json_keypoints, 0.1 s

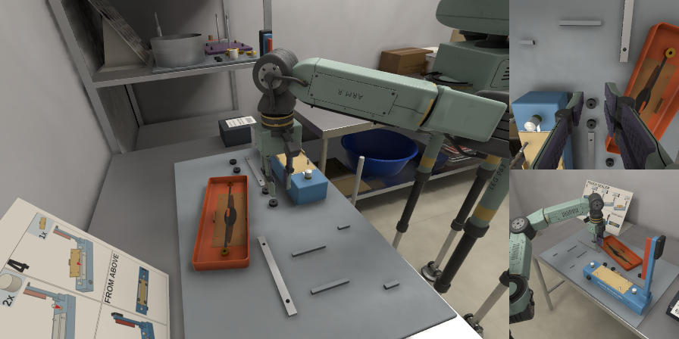R 706 206 931, -1 -1 -100, 96 27 -1, 28. Base. Camera 749 674 1281, 2 -84 -55, -100 2 -6
{"arm": {"points": [706.2, 206.5, 1050.9, 682.4, 199.3, 931.1, 728.6, 212.3, 930.8]}, "base": [0.0, 0.0, 0.000]}

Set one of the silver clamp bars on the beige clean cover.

{"arm": {"points": [709.7, 267.1, 1050.9, 686.2, 260.7, 931.0, 732.4, 273.7, 930.9]}}
